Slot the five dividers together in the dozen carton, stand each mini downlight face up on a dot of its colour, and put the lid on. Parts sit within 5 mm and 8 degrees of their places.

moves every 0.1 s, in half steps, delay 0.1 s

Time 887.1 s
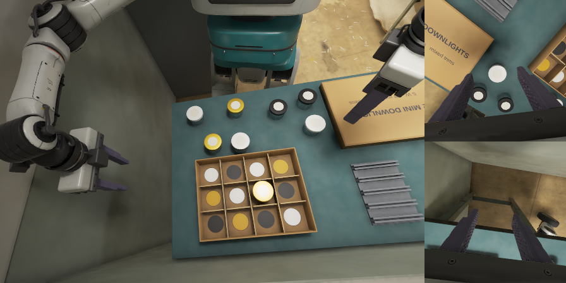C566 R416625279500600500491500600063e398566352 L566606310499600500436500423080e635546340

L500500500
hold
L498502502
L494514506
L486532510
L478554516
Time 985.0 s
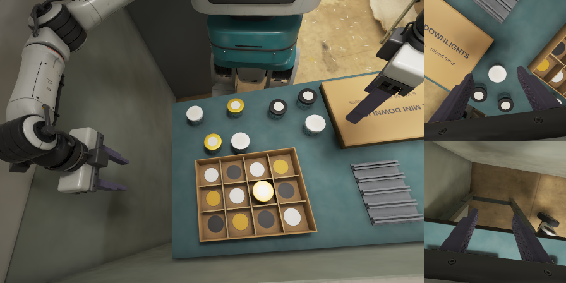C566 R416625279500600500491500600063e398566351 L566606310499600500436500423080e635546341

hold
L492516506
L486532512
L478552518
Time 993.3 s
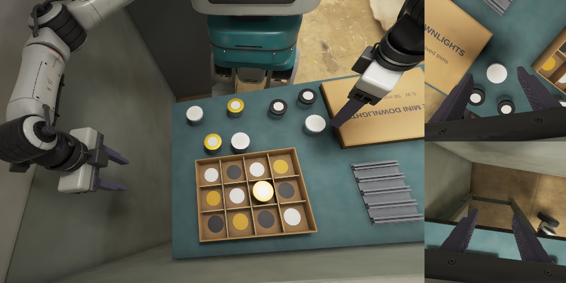C566 R416625279500600500491500600063e398566352 L564615313499600500436500423080e634547339

L512464490
L506484496
L502496498
hold
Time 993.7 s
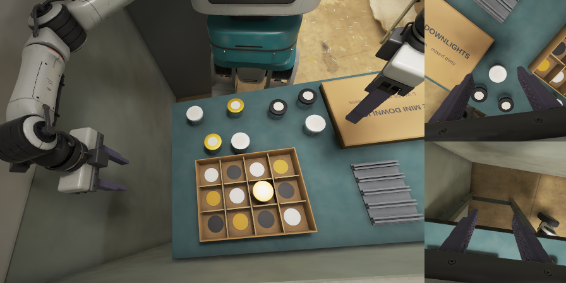C566 R416625279500600500491500600063e398566352 L566606310500600500436500423080e635546340

hold
L494514504
L486532510
L478554518
L470570525
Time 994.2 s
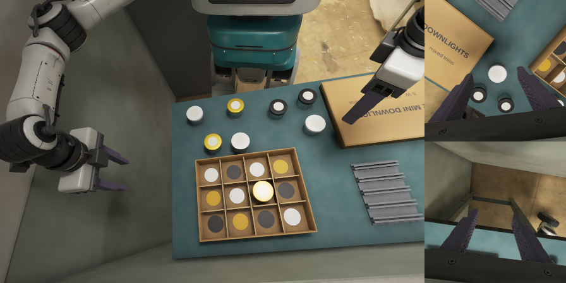C566 R416625279500600500491500600063e398566351 L565609311500600500436500423080e634547339

L466584529e482502472
L464592529e475502464
L470586525e475510464
L478574518e477516468
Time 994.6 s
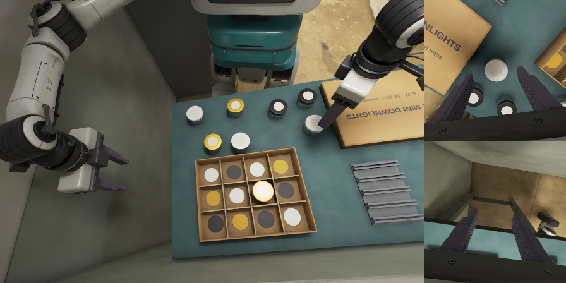C566 R416625279500600500491500600063e398566351 L558627317501600500436501423080e630548333

L488556510e484514478
L494538506
L498520502
hold
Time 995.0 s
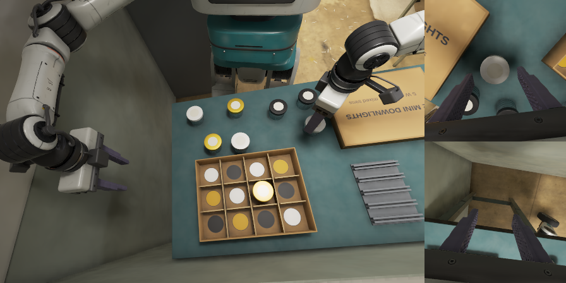C566 R416625279500600500491500600063e398566351 L555640320500600500436501423080e626550327

hold
hold
hold
L506484494
L512466490
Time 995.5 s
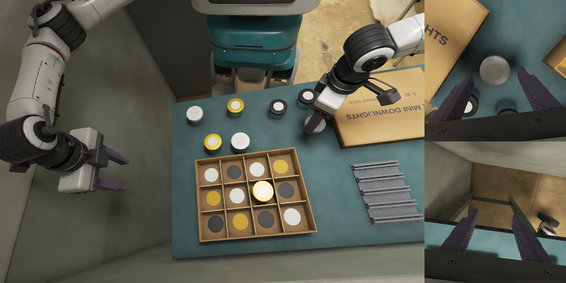C566 R416625279500600500491500600063e398566352 L555641320500600500436500423080e626551327

L518448486
L522430482
L528414476
L532406473
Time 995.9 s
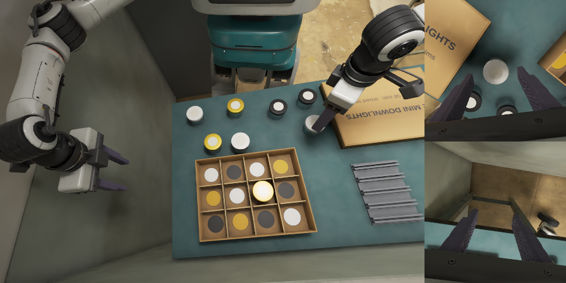C566 R416625279500600500491500600063e398566352 L558630317500600500436500423080e631549333

L530412475e514484528
L526424480e508484520
L520444484e504488512
L512464488
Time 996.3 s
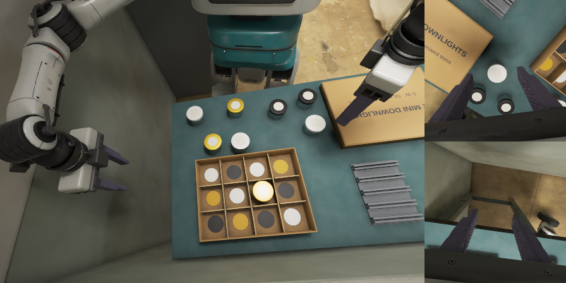C566 R416625279500600500491500600063e398566352 L565611312500600500436500423080e635547340

L506484494
hold
L500500500
hold
L498502502
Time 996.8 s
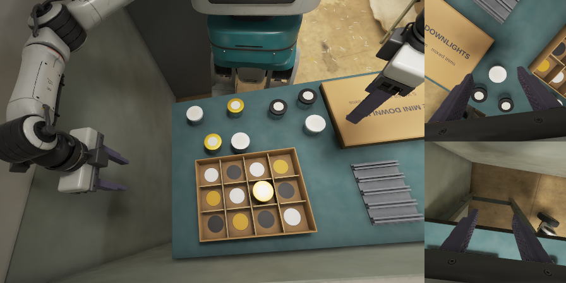C566 R416625279500600500491500600063e398566352 L566606310500600500436500423080e635546340

L494514506
L488532510
L478554516
L470570525
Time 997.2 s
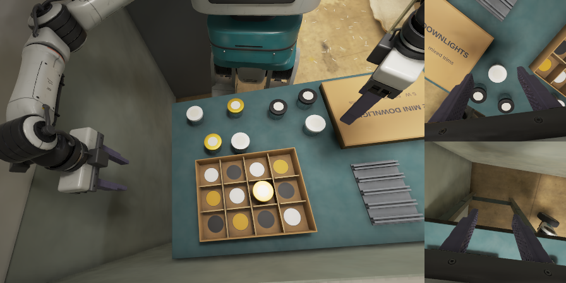C566 R416625279500600500491500600063e398566352 L564611312500600500436500423080e634546339

L466584529e482504472
L464592529e475504464
L470586525e471510462
L478574518e477514468
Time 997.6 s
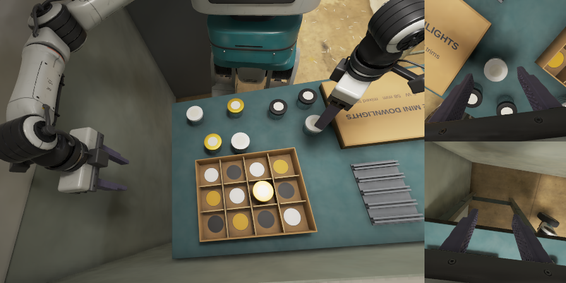C566 R416625279500600500491500600063e398566351 L557629318501600500436501423080e630547333

L488556510
L496538506
L498520502
hold
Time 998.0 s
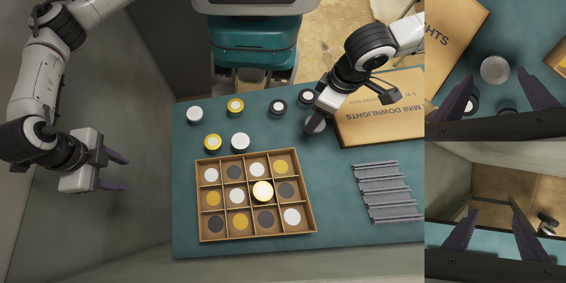C566 R416625279500600500491500600063e398566351 L555641320500600500436501423080e626550327

hold
hold
L506484496
L512466490
L518446486
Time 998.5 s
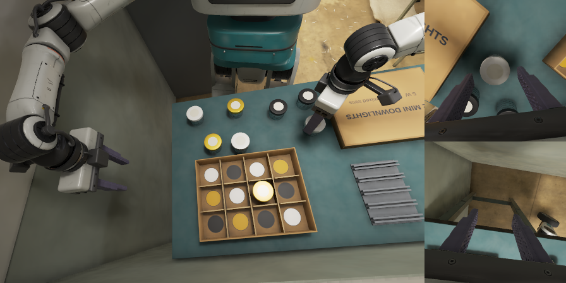C566 R416625279500600500491500600063e398566351 L555640319500600500436500423080e627551328

L524430482
L528414476e525484538
L532406473e521482536
L530412475e514486528
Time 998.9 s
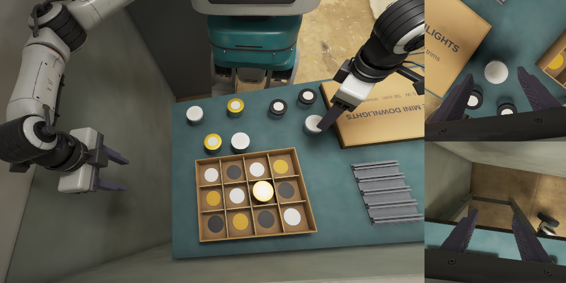C566 R416625279500600500491500600063e398566351 L560625315500600500436500423080e632548335

L526426480
L518446484
L512464488
L506482494
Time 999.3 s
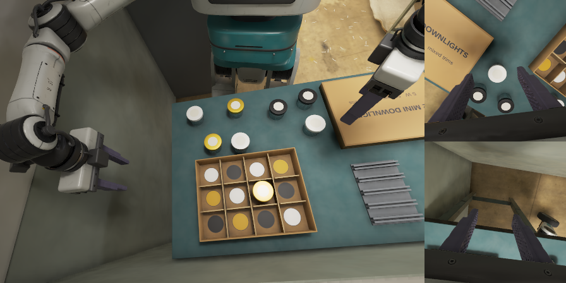C566 R416625279500600500491500600063e398566351 L566608311500600500436500423080e635546340

hold
L500500500
hold
L498504502
L494516506
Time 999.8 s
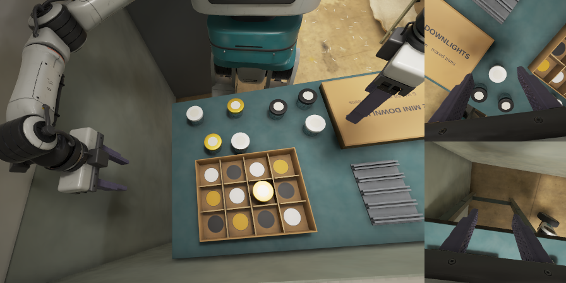C566 R416625279500600500491500600063e398566351 L566606310500600500436500423080e635546340

L488532510
L478552516
L470570525e488502480
L466584529e482502472
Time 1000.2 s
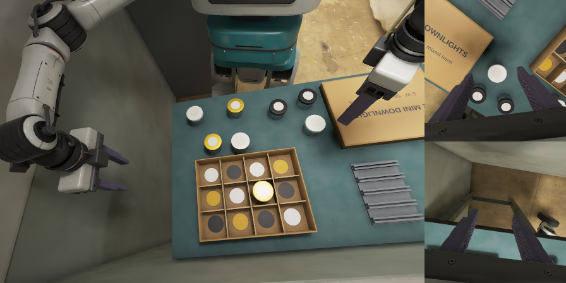C566 R416625279500600500491500600063e398566351 L564613312500600500436500423080e634547338

L464590529e473506462
L470586525e475514462
L480574518498500502500e477516470
L488556510
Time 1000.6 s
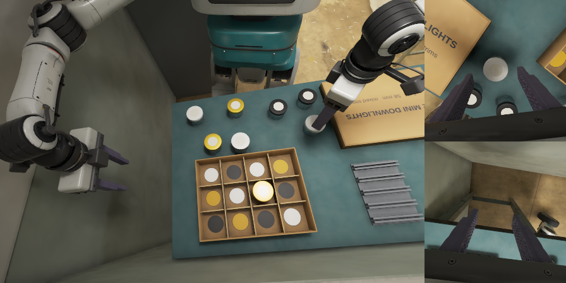C566 R416625279500600500491500600063e398566351 L557632318501600500436501423080e628548331

L494538506
L498520502
hold
hold
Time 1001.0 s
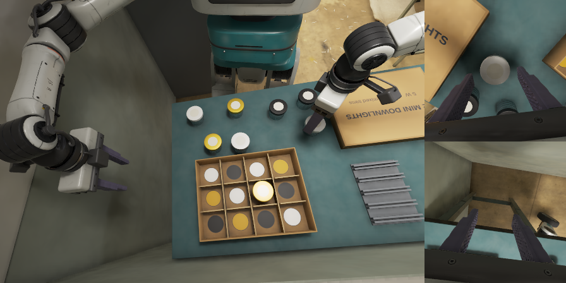C566 R416625279500600500491500600063e398566351 L555641320500600499436500423080e626550327

hold
L506486494
L512468490
L518446486
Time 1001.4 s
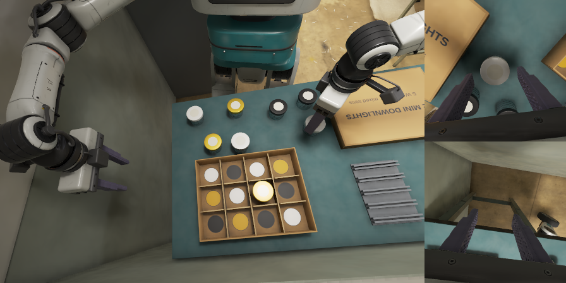C566 R416625279500600500491500600063e398566352 L556639319500600499436499423080e627550328

L524428482
L528414476
L532406473e519482536
L530412475
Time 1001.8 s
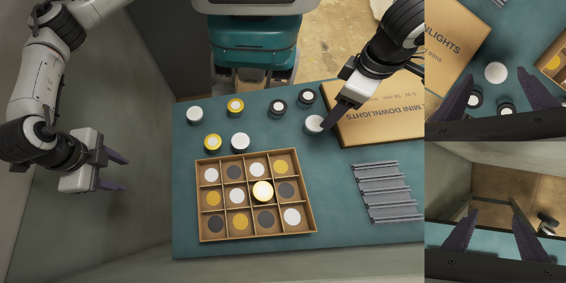C566 R416625279500600500491500600063e398566352 L561622315499600499436499423080e633549336

L526426480
L518446486
L512464490
L506480494
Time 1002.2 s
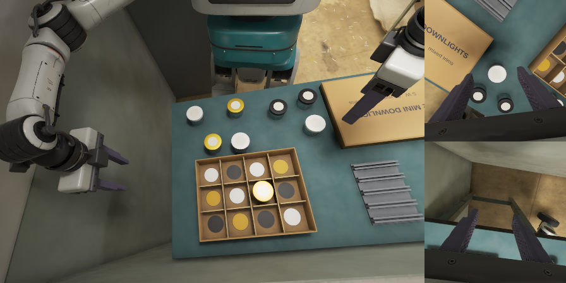C566 R416625279500600500491500600063e398566352 L566607311499600499436499423080e635546341

hold
hold
hold
hold
L494516506
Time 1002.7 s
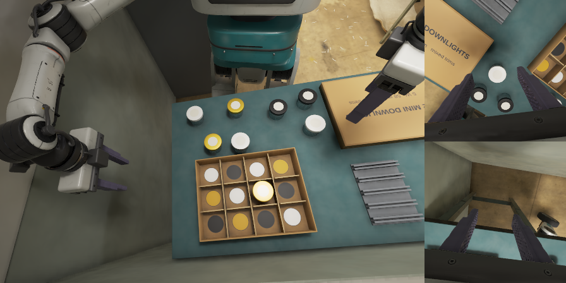C566 R416625279500600500491500600063e398566351 L566606310500600499436499423080e635546341

L486534512
L478554518
L470570525e484500478
L466584529e480498472
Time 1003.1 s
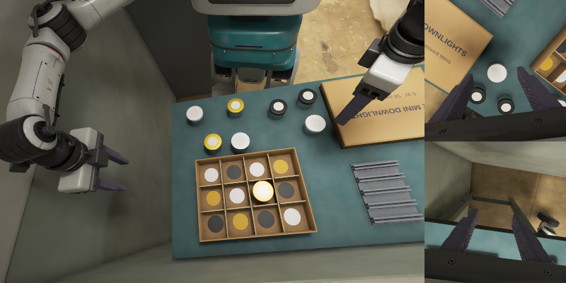C566 R416625279500600500491500600063e398566351 L563615313500600499436500423080e634547339

L466592529
L470586525
L478574516
L488556510
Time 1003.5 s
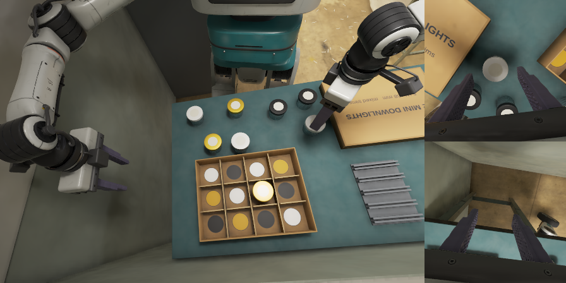C566 R416625279500600500491500600063e398566351 L556634319500600500436500423080e629548331

L494538506
L498520502
hold
L500500498502500500500
